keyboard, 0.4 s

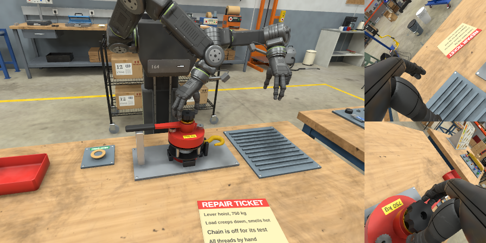R 31 321 632, 0 100 0, -81 0 -59, 60, tips 13 3 105, 20 75 106, 5 75 106, -8 34 56, -18 33 50. L 325 255 702, 0 100 0, -7 0 100, 81, tips 13 11 103, 20 -89 104, 5 -90 105, -9 -33 56, -18 -33 50. Base. Camera 508, 2 49 87, 100 -4 0

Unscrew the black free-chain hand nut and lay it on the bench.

R> q1 x10 thumb 0 5 0 index 0 -4 0 middle 0 -6 0
